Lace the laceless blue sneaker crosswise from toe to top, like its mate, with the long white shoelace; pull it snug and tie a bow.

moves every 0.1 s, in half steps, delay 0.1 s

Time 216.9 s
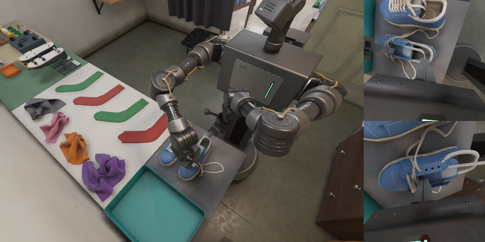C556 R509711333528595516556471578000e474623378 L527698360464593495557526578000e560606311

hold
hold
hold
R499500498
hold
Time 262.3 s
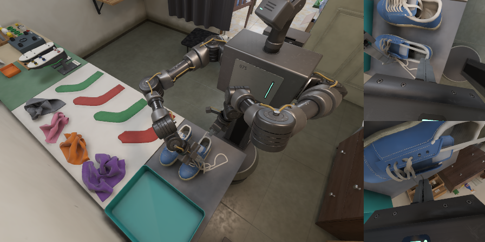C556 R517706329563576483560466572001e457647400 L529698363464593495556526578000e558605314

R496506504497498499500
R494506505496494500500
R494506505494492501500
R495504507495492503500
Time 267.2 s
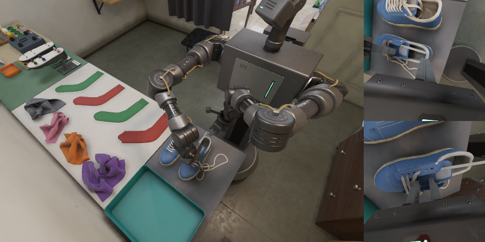C556 R510710336528595515556471577024e472622380 L529698363464593495556526578000e558605314

hold
hold
hold
hold
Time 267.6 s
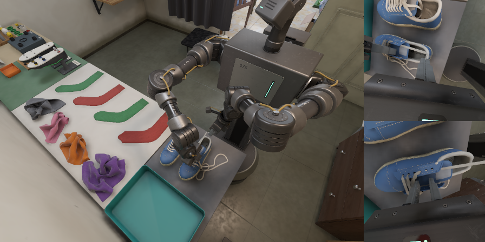C556 R510710336528595515556471578024e472622380 L529698363464593495556526578000e558605314

R496498502500500500494
R494496505
R487488506
R485480505
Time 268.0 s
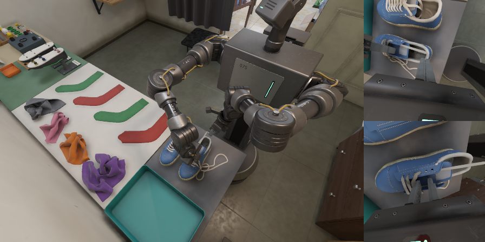C556 R510710336528595515556471578018e472622380 L529698363464593495556526578000e558605314

R483470497498498501500
R487464488496498504500
R494462470495500512500
R500466451491500518500e542452472
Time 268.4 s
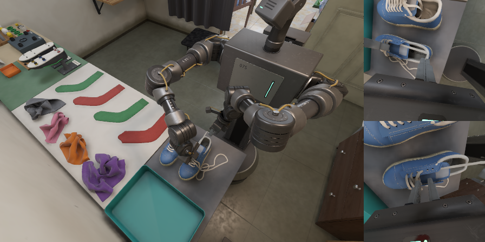C556 R507704335526596514556474579018e471618382 L529698363464593495556526578000e558605314

R509478433487498524500e561448461
R513490424484498530500
R516510429485498528500
R513530437487498524500
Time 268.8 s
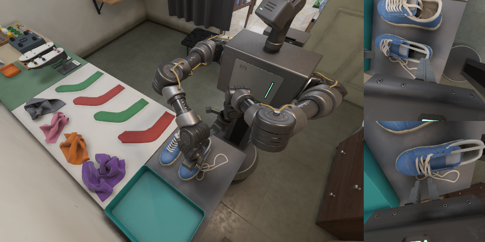C556 R508700322510599506558490581018e481610375 L529698363464593495556526578000e558605314

R507552456492498515500
R504566469494500510500
R502570481
R503564487
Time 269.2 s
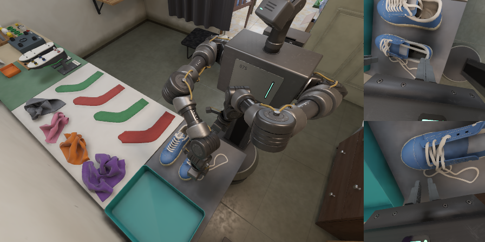C556 R510711314500600501558500581018e490615368 L529698363464593495556526578000e558605314

R502548495
R503532496
R501516497
hold
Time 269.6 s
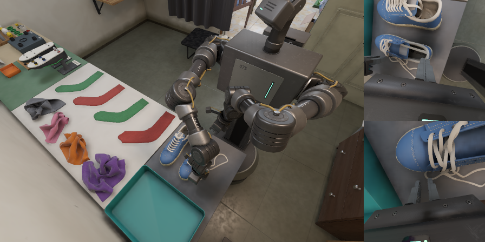C556 R510719313500600500558500581018e493623366 L529698363464593495556526578000e558605314

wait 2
R501504502
R502508504
R503514505
R503516505
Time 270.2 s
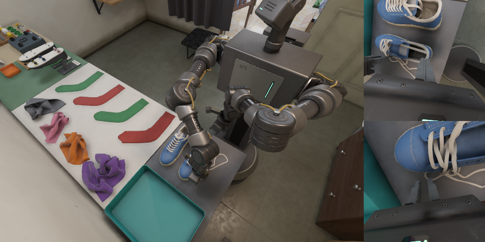C556 R511721313500600500558500581018e493624366 L529698363464593495556526578000e558605314

R503520505
R503522505
R503524505
R502526504
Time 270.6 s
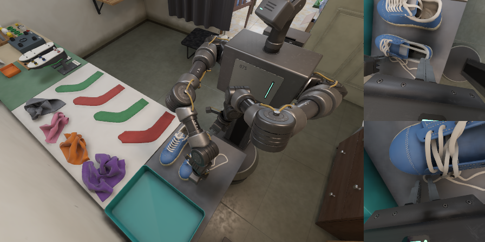C556 R511724314500600500559500581018e492627366 L529698363464593495556526578000e558605314

R500526500
R500522500
R500516500
R500510500500500500482
